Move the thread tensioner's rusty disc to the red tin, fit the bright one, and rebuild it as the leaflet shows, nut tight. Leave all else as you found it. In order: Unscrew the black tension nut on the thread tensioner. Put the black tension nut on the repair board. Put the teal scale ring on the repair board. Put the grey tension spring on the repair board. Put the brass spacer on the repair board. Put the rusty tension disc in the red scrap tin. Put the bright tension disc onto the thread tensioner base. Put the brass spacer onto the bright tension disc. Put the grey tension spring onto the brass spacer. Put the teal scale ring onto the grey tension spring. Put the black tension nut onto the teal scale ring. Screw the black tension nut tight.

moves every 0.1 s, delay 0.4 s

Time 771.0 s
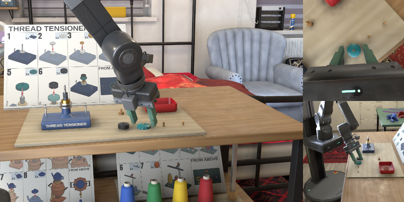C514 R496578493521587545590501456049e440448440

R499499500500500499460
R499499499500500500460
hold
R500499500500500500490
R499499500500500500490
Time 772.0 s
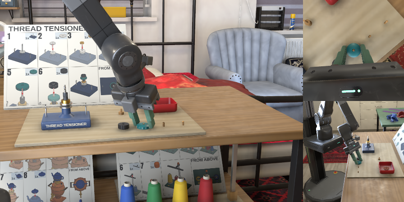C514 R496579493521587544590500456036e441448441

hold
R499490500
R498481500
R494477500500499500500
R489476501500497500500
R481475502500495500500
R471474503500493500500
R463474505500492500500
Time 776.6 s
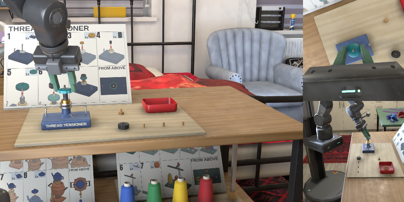C514 R442556501504587549600500493036e408431424

hold
R499488499
R500477499499499500500
R502478498498493500500
R506485497496485500495
R512492496493476499500
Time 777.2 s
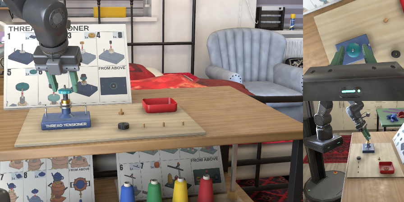C514 R442556501504587549600500493046e408431425

R518499494491469498500
R524506492491466498500
R529511491491466497500
R531515490492466495500
R531518490493466493500
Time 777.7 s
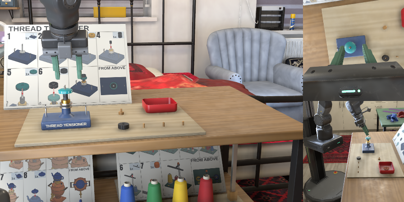C514 R446547499492591541598499521041e409430419

R532521490494466492500
R533523490494466492500
R533525491495467491500
R531525492497467490500
R526524493498466490500
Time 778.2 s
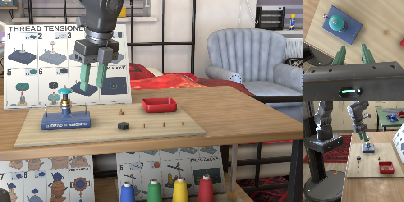C514 R462555494481597516564500576041e422437433

R521522494499467490500
R513520497500475492500
R506517498501484495500
R502510499501492497500
hold
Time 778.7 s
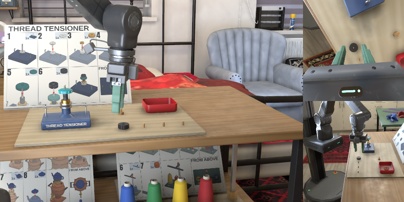C514 R479569490493600500505500600041e432446444

hold
R499499500500500500500
hold
R499504499
R499511499
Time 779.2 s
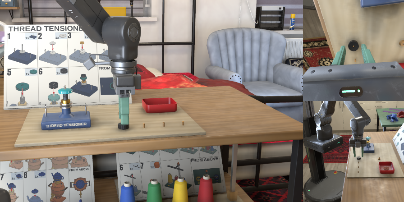C514 R482575489500600500484500599041e434449447

R499513499
R499508499
R499502499
hold
R500500500500500500460
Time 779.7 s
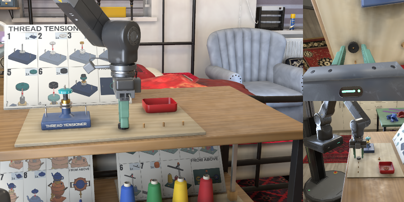C514 R482578489500600500484500599041e435450448

hold
hold
R499499499
hold
hold
hold
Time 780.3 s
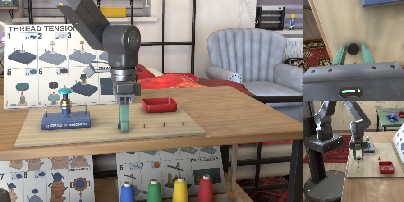C514 R482580489500600500484500599030e436451450

hold
R499490499
R499480499500499500500
R495476500500495500500
R490476502500489500500
R482474504500481500500
R474472506500476500500
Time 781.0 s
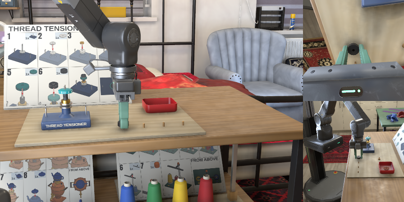C514 R482577489500600500483500599028e435450449

R466473508500474500500
R462474509500474500500
R460475508500474500500
R460477508500473501500
R461480509500473501500
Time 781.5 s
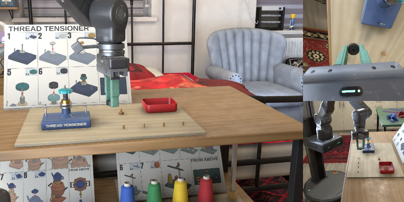C514 R473563492500600500453500588028e427443442

R463484509500474500500
R469488506500474500500
R476493504500475501500
R485499503500481501500
R493504501500488500500
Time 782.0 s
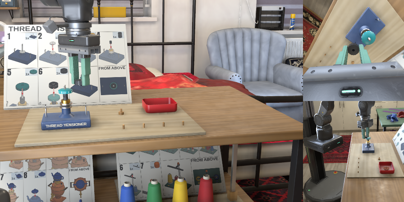C514 R451551497500600500416500554028e413436435

R498504500500494500500
hold
hold
hold
R499502499
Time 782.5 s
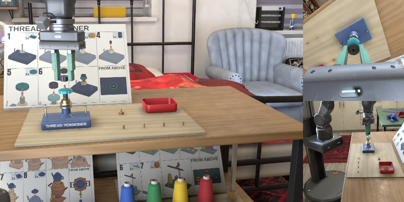C514 R442550499500600499402500521028e408435434

R499505499
R500507499
R500507499
R500506499
R500504499501503500500
R500501499500520500500
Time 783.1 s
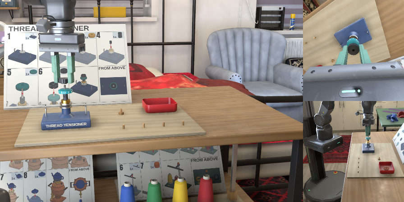C514 R442551500500600499402500520028e408435435

R499500499500539500500
R499500499500547500500
R499500499500548500500
R499500499500548500500
R499500499500548500500
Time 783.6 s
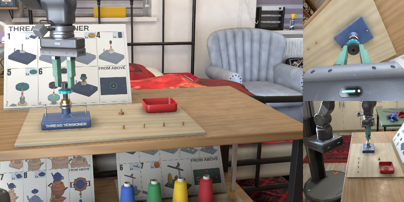C514 R442554500500600500409500541028e409436437

R499500499500548500500
R499500499500548500500
R499500499500548500500
R499500499500548500500
R499500499499548500500
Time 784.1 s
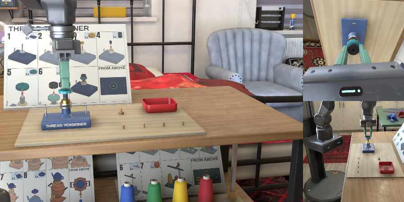C514 R442554499500600500478500597028e409436436

R499500499499548500500
R499500500499548500500
R499500500499548500500
R499500500499548500500
R499500500499545500500
